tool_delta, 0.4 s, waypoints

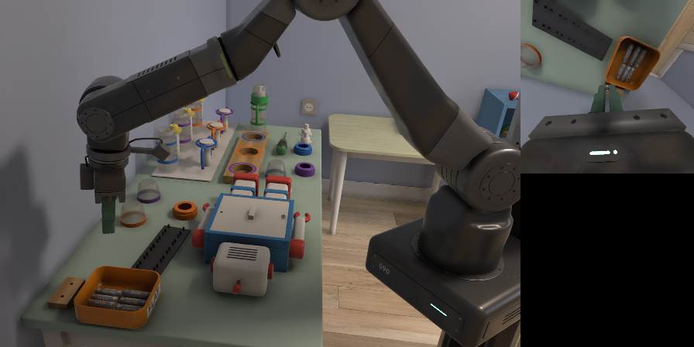R -251 452 682, -10 99 -4, 33 0 -94, 7. Base. Camera 585, 2 45 89, 100 -4 0

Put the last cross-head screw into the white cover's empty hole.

R623460487494499432497 B500500500
